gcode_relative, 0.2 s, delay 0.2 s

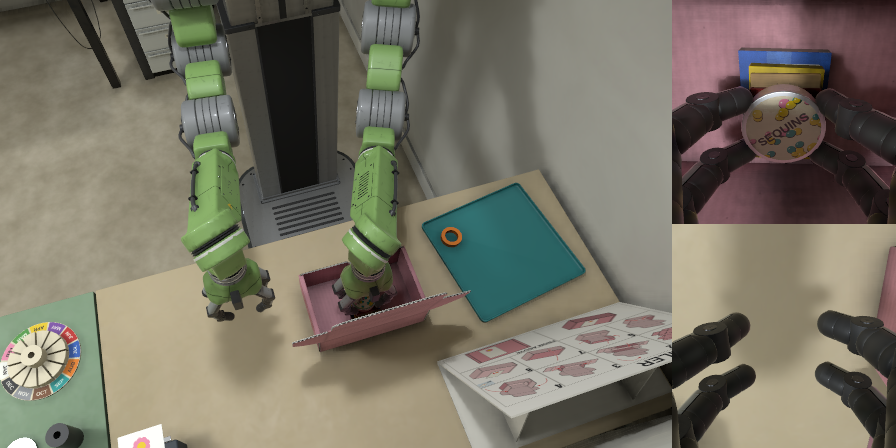R 557 -246 920, 0 0 -100, 1 100 0, 40, tips 19 -28 147, 18 28 147, -18 28 147, -18 -27 146. L 584 -15 831, 0 0 -100, 0 100 0, 37, tips 19 26 146, 18 -27 146, -18 -25 146, -18 25 146. Base. Camera 925 -188 1826, -46 15 -88, 30 95 1

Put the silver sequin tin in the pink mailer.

T1 G91 G1 X0.0 Y0.0 Z0.0 A0.0 B0.0 C0.0 S39.7
T2 G91 G1 X0.0 Y1.3 Z13.4 A0.0 B0.0 C0.0 S41.7
T2 M100 (thumb) 0.1 1.8 0.0
T2 M100 (index) 0.0 -2.6 0.1
T2 M100 (middle) 0.0 -2.3 0.0
T2 M100 (ring) 0.0 1.8 0.0
